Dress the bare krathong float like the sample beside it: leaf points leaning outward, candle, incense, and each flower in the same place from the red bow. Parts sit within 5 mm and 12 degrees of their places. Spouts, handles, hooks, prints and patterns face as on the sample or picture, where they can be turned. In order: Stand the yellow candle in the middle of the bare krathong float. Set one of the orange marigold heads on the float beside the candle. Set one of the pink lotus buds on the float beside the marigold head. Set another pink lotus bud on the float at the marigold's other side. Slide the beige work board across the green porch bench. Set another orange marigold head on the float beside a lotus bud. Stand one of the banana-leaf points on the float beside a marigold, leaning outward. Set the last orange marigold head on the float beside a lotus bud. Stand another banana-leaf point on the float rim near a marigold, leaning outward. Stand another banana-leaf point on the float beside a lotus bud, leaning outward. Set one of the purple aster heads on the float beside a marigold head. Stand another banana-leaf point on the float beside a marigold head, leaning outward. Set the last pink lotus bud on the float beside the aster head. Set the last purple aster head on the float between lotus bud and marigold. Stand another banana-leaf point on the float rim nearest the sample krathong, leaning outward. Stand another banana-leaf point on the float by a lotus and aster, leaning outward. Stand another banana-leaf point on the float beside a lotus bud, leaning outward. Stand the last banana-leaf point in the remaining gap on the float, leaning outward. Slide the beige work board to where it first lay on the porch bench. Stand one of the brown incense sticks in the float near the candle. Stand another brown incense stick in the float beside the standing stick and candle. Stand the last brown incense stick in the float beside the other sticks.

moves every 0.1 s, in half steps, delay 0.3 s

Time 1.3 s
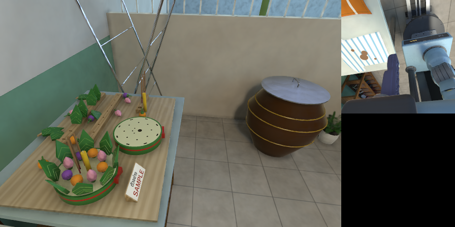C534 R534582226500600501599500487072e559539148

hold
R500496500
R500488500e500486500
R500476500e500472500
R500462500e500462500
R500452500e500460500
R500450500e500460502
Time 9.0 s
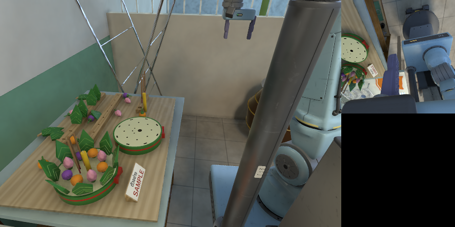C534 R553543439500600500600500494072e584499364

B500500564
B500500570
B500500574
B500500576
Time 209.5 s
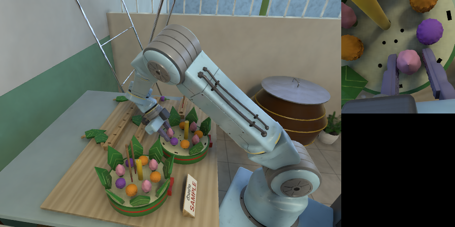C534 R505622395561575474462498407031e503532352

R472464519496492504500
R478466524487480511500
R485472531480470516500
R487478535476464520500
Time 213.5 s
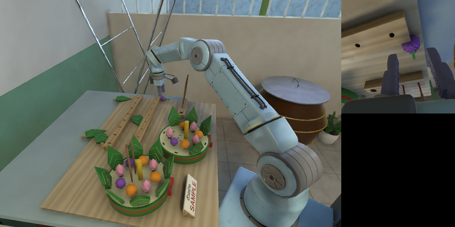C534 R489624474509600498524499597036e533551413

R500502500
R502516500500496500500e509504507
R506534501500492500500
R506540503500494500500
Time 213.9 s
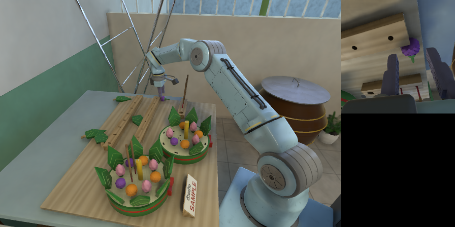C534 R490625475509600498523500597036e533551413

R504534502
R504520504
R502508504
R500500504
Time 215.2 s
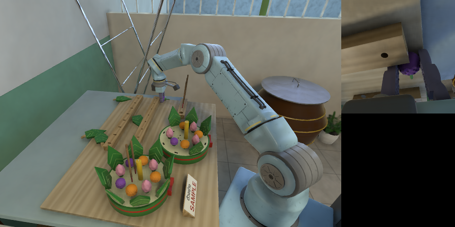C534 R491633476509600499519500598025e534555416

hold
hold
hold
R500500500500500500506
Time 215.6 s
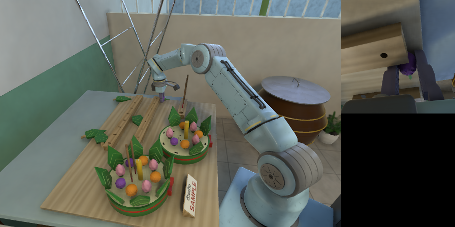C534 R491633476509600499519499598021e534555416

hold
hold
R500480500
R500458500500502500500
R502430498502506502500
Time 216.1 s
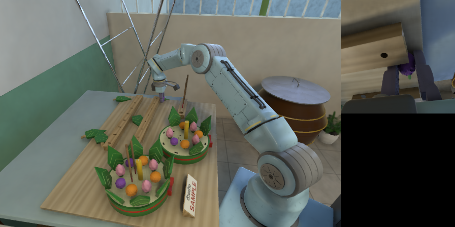C534 R491633476509600499518499598020e534555416

R504414496502512502500
R509404493502528500500
R513408489502542500500
R522408484502550502500
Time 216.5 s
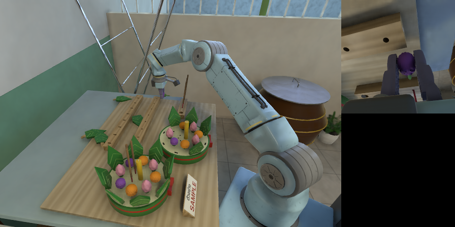C534 R491625475508600499520499598020e535551414

R530408479502554502500
R539414472500554502500
R548422463500554502500
R559436456500554500500
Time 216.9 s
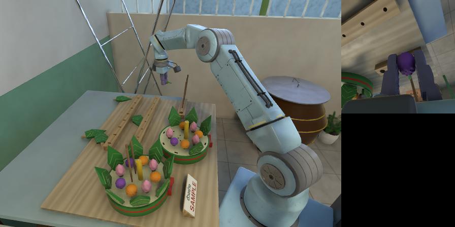C534 R494604473507600499547498588020e538540408

R567454448500554500500
R576484445500554502500
R576512443500554502500
R567540448500554500500
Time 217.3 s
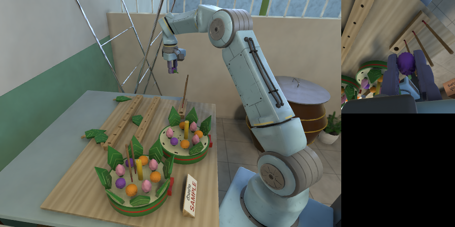C534 R504587465504600498579498562020e545525398

R561560454500552500500
R552576463500554500500
R541586470498554500500
R528592477498554500500
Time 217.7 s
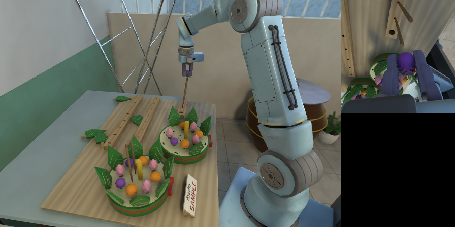C534 R520589453501600497597499524020e554513385

R524594482498552500500
R515592487498546500500e489522531
R511590491498536500500
R506572497500520500500
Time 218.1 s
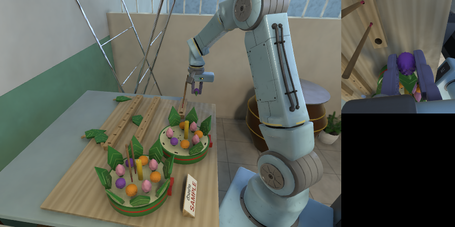C534 R530607446499600496599500483020e555512384

R502554498500508500500
R502530498
hold
hold
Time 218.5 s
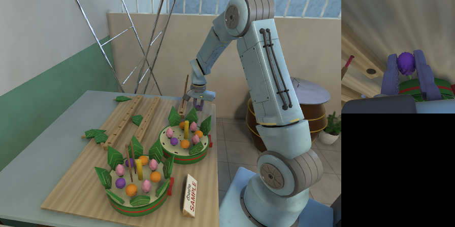C534 R532626444498600495591500458020e552518391

hold
R500506502500502500500
R500514502500504500500
R500516500500504500500
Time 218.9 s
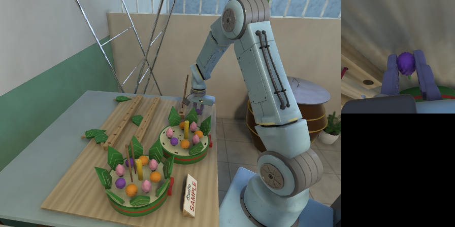C534 R533630444498600495590500457020e551519393

R502514500
R502510500500502500500
R500506500500502500515
R496502502
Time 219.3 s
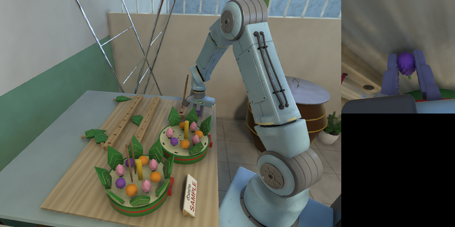C534 R533632444498600495589500455020e550521395

R494502503
hold
hold
R498500502
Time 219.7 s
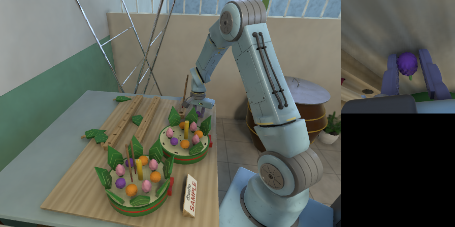C534 R533633445498600495589500454032e550521395

R496496502
R496476502
R500456502498500502500
R502462504489500507500
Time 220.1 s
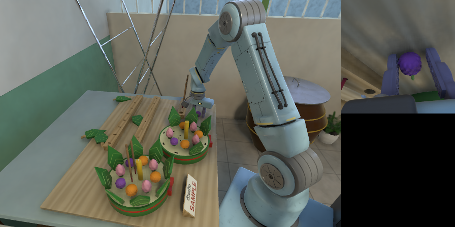C534 R532633445498600495589500454035e550522396

R503480508477500514500
R503494510464500519500
R503498508455500524500
R501500508451498527500
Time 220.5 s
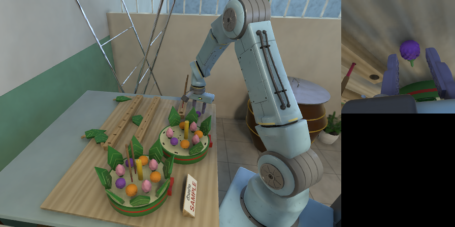C534 R532627445496600492589500454035e552519394

R503500508451498527500
R503502506453500526500
R503502506451500525500
R503502506451500525500
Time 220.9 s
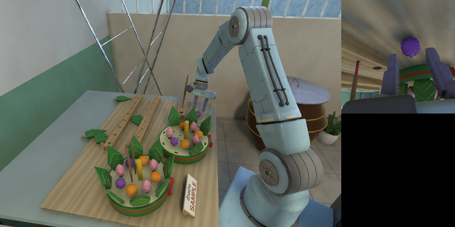C534 R532626447480590462589500454035e560528407

R503502506453500526500
R502506502464500519500
R500512498477500512500
R498508496489500507500
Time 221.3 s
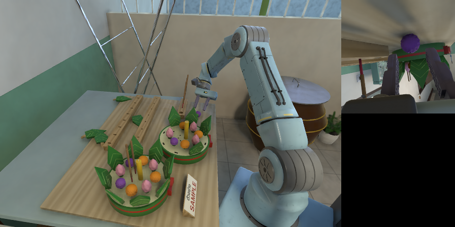C534 R533626449465566433589501454035e568543420

hold
hold
hold
R495510485498500500500
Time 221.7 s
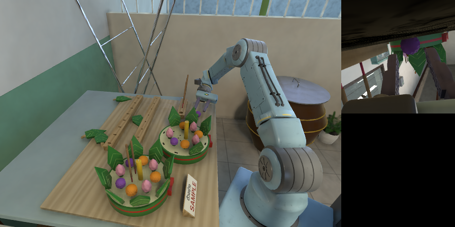C534 R533628449459548422589501454035e573554427

R491518473
R487520469498500500500
R489516473
R496510483
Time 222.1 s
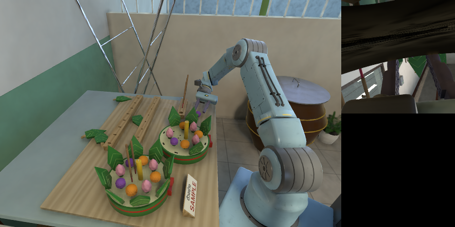C534 R533629447459547422589501454035e572554427

R501502492
hold
hold
R500500500500500500482
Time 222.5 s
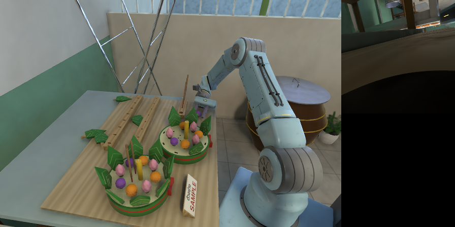C534 R531632442459546422589501454035e571552426

hold
hold
hold
hold
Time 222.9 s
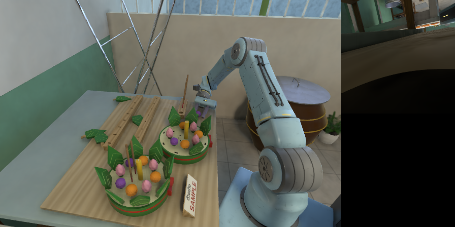C534 R531632442459546422589501454033e571552426

hold
hold
hold
R500482500500500500495
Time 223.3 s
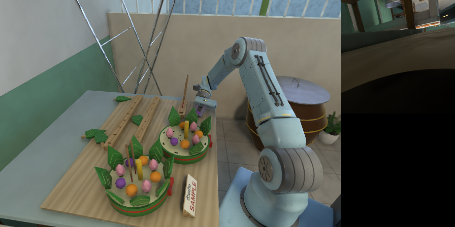C534 R531632442459546422589501454022e571552426

R500462500502500498500
R500450498507502493500
R497446494514502485500
R491442487522502476500
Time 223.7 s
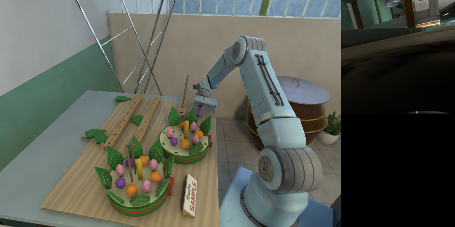C534 R531629442459547422589501454021e571551425

R488438483529504469500
R482438476534506463500
R479442470536506463500e463414406
R473450463538506466500
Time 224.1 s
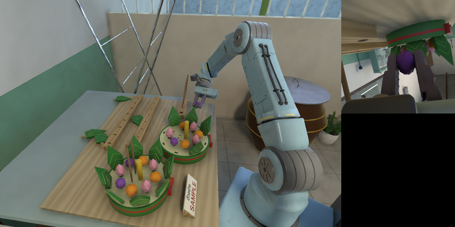C534 R530617440465562430587495452020e568538417

R472456459538508466500
R466466452536508465500
R463474448536508465500
R463484448537508467500
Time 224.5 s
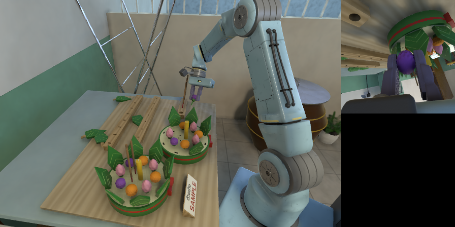C534 R525605433482586452582486444020e559519396

R461490446539510468500
R461500446541510470500
R461510446541510470500
R465522450541510472500
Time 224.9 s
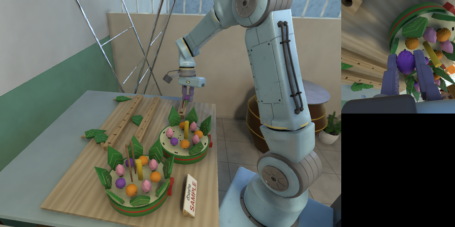C534 R517600422503598479574484435020e552509375

R466534454541510474500
R473544463541510476500
R482550474536508479500
R489550485523506486500
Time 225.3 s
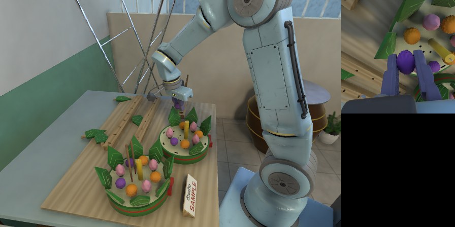C534 R509603411523597508566490426020e545506361

R495542493513504493500
R500524498
hold
R500500500
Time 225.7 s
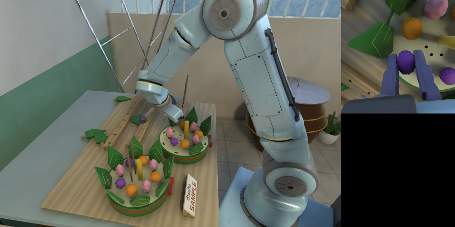C534 R505613406537589528562499422020e533510355

hold
hold
R500500498502500500500
R500502496
R500504496502500498500
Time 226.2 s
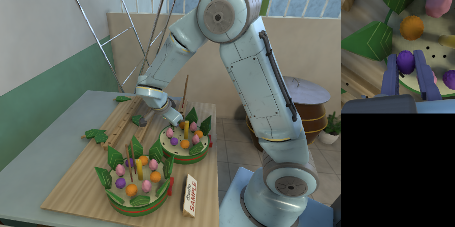C534 R505615405537588529562500421020e530511355

R502506498
R502508500
R504510500
R502510500
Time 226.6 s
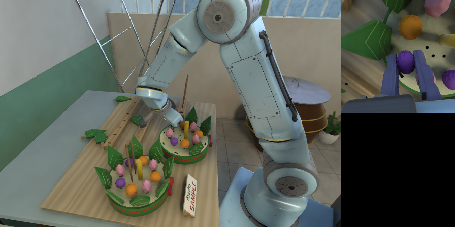C534 R505616405537588530562501421020e530511355

R500510500
hold
hold
hold
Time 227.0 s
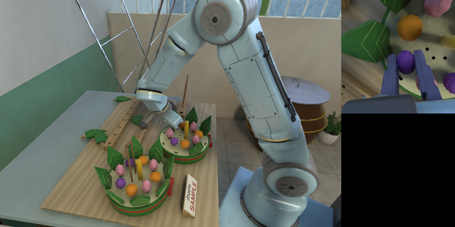C534 R506618405538588530562500421020e528512355

R500510500
R500518500
R500524502
R500526502e491510513
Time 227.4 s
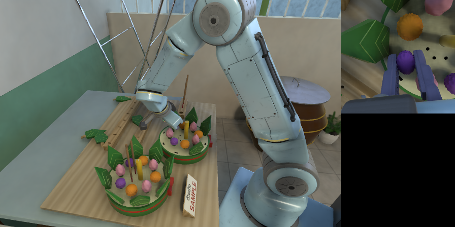C534 R505618405538588530562500421020e528512355

R500520500e495508512
R500512502500500502511e496504504
R498506504e496502502
R495506506
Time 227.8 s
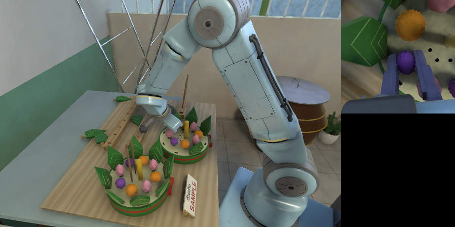C534 R505622405538588530561500421020e526514357

hold
hold
hold
hold
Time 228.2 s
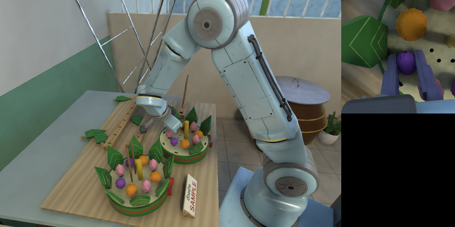C534 R505623405538588529561500421021e525515357

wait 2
R502502500
R498498502
R490480495
R483462486
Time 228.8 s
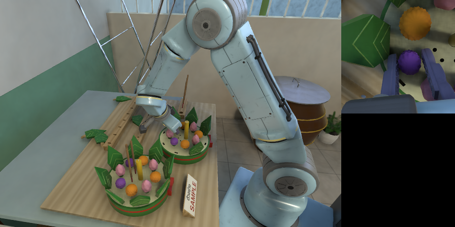C534 R505623406537588530562501421030e525515357

R481458484
R483464488
R487472493500502500500
R488478495500504502500
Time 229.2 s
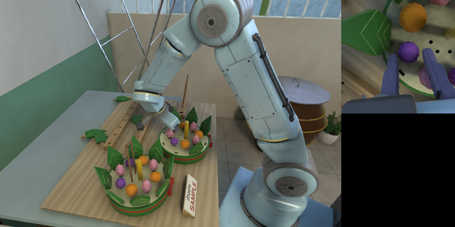C534 R502617404537588530562501421031e527513356

R486482497500506504500
R480482498501510506500
R462478498501518510500
R444478499500528516535
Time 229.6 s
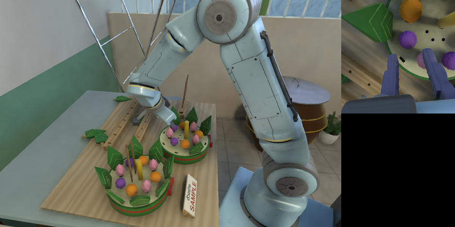C534 R499612402537588529560501420031e530511354

R421482502500538520500
R407488505498544522500
R397498506498546524500
R397506506496548524500
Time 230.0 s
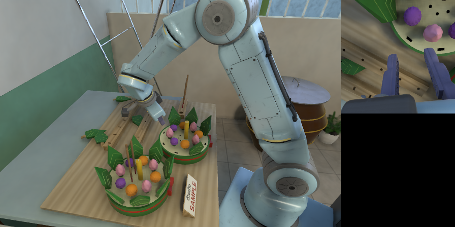C534 R489607402533592523545507411038e529512354

R397514508494548520500
R401520510494550518500
R403530509494550518500e446562535
R407540507492550517500
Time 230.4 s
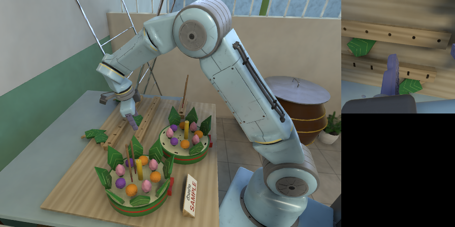C534 R467607403523597511509509401066e519519357

R421554504490548515500
R436562500489542511500
R460558500493530507500
R484546498498516504500
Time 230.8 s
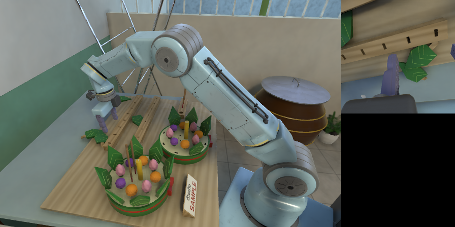C534 R446613404513599498471502404066e506533364

R496526498498506502500
hold
hold
hold
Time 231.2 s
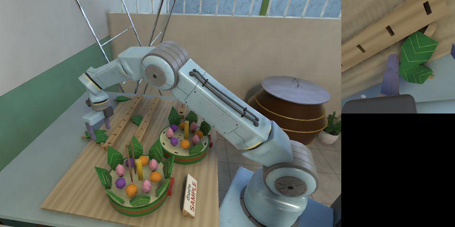C534 R439625404508599492454496411066e499543367

R502510498501504510500
R502518496502506520500
R502520498502506520500
R500524498501504514500
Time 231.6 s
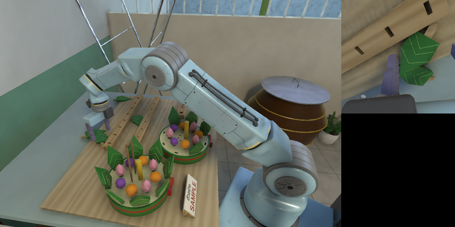C534 R439625404507599491453495412066e499544368

R498528496
R498528496
R497520494
R497506494
